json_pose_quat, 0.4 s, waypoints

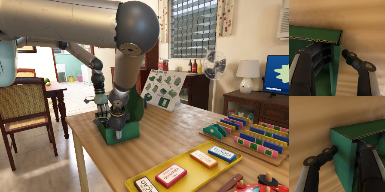R 438 -88 41, 7 43 -90, 13 89 43, 4, tips 0 -6 143, 23 15 146, 0 15 146, -23 15 145. L 479 158 47, -1 -13 -99, 16 98 -13, 23, tips 0 20 145, 23 -21 147, 0 -21 147, -23 -20 147. Base. Camera 151 -751 411, 55 80 -25, 82 -58 -4
{"right": {"position": [0.438, -0.088, 0.041], "rotation": [0.018, 0.070, 0.973, 0.221], "gripper": 0.004, "thumb": [0.000, -0.006, 0.143], "index": [0.023, 0.015, 0.146], "middle": [0.000, 0.015, 0.146], "ring": [-0.023, 0.015, 0.145]}, "left": {"position": [0.479, 0.158, 0.047], "rotation": [0.001, 0.082, 0.994, -0.067], "gripper": 0.023, "thumb": [0.000, 0.020, 0.145], "index": [0.023, -0.021, 0.147], "middle": [0.000, -0.021, 0.147], "ring": [-0.023, -0.020, 0.147]}, "base": [0.000, 0.000, 0.000]}

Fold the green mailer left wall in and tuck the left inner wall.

{"right": {"position": [0.437, -0.089, 0.038], "gripper": 0.000, "thumb": [0.000, 0.005, 0.138], "index": [0.023, 0.001, 0.139], "middle": [0.000, 0.003, 0.140], "ring": [-0.023, 0.003, 0.140]}, "left": {"position": [0.478, 0.163, 0.044], "rotation": [-0.004, 0.081, 0.991, -0.107], "gripper": 0.005, "thumb": [0.000, 0.012, 0.145], "index": [0.023, -0.019, 0.147], "middle": [0.000, -0.019, 0.147], "ring": [-0.023, -0.019, 0.147]}}
